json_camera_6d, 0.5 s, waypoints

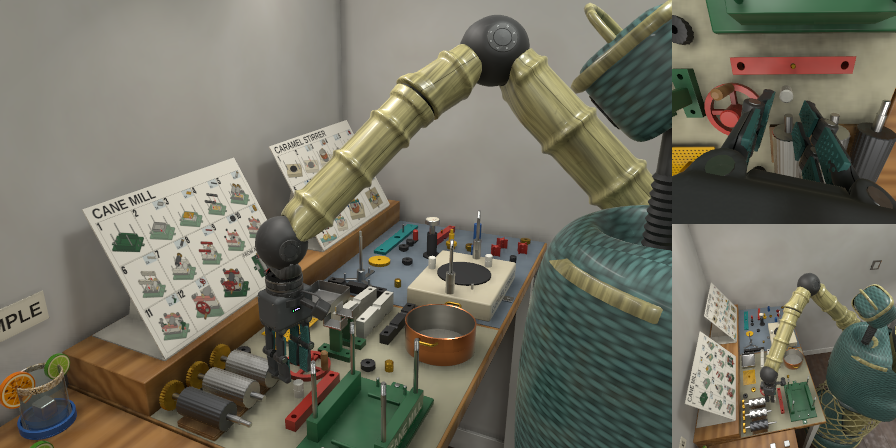R -82 247 1002, 3 94 34, -72 26 -64, 34. Base. Camera 632, -3 -94 -34
{"arm": {"position": [-0.082, 0.247, 1.002], "rotation": [0.693, 0.229, -0.683, -0.720, 0.257, -0.644], "gripper": 0.034}, "base": [0.000, 0.000, 0.000]}

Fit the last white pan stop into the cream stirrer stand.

{"arm": {"position": [-0.079, 0.259, 1.006], "rotation": [0.693, 0.229, -0.683, -0.720, 0.257, -0.644], "gripper": 0.034}, "base": [0.000, 0.000, 0.000]}
